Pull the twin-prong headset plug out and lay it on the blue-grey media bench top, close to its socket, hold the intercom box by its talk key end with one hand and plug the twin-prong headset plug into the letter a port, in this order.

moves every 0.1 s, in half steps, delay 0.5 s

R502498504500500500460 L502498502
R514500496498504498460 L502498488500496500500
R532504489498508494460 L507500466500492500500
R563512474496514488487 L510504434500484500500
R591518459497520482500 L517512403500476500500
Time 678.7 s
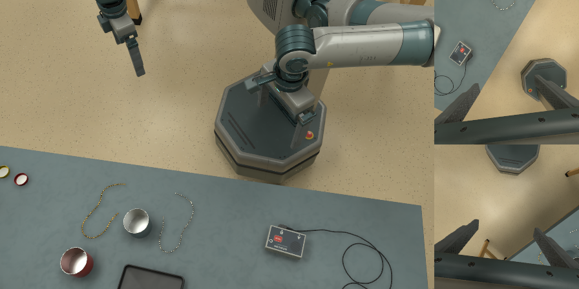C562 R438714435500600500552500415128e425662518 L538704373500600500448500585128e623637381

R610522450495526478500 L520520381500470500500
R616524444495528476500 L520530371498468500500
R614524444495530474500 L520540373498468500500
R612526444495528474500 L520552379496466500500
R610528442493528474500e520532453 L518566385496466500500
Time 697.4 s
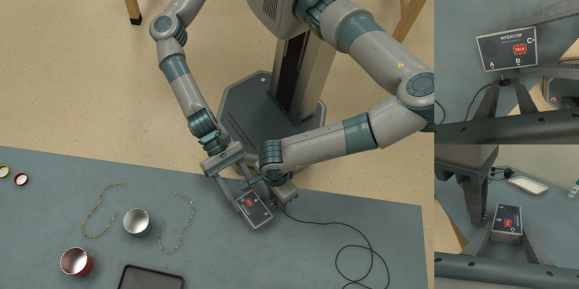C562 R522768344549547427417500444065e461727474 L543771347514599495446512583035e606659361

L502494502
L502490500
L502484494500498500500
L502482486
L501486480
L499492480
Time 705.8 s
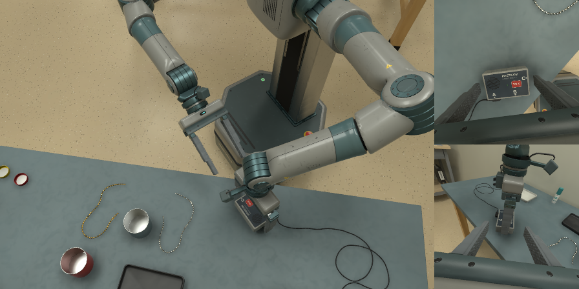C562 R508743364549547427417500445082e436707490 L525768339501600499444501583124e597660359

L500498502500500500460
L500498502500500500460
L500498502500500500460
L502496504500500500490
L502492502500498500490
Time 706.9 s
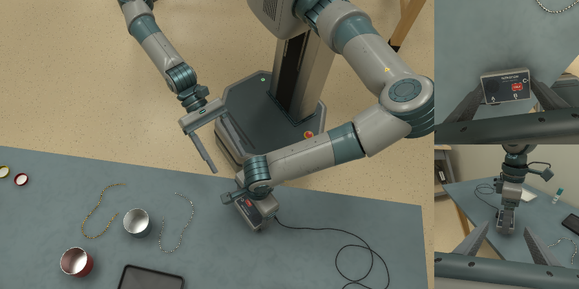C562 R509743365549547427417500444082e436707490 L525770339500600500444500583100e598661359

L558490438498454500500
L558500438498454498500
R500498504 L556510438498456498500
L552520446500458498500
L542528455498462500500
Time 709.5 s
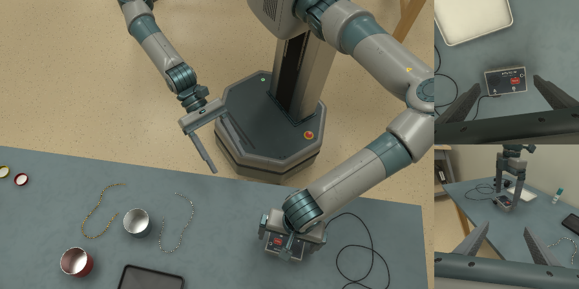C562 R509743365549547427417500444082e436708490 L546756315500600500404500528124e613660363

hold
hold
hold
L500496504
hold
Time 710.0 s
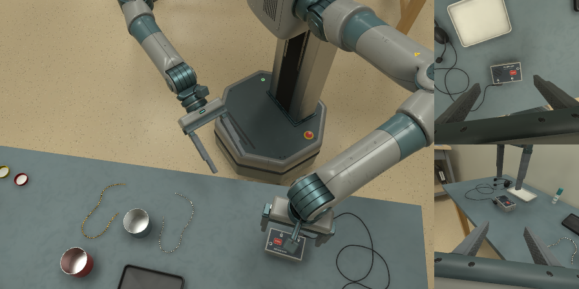C562 R509743365549547427417500444082e436708490 L546740315500600500404500528124e613655366

hold
hold
hold
hold
hold
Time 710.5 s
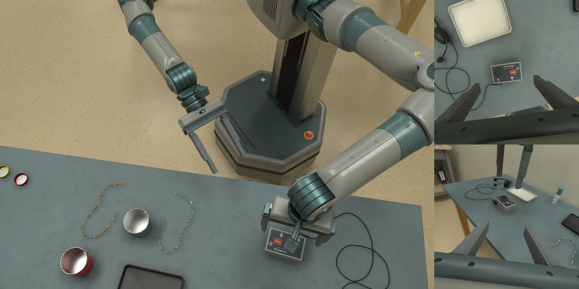C562 R509743365549547427417500444082e436707490 L546740315500600500404500528124e613655366

hold
hold
hold
hold
hold
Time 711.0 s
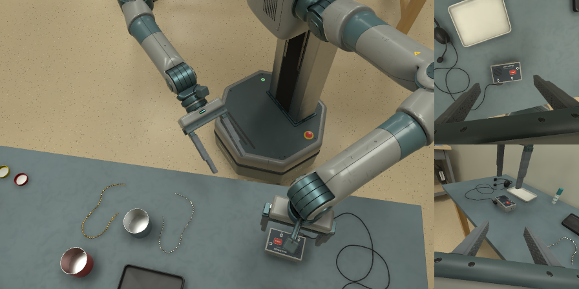C562 R509743365549547427417500444082e436707490 L546740315500600500404500528124e613655366

done
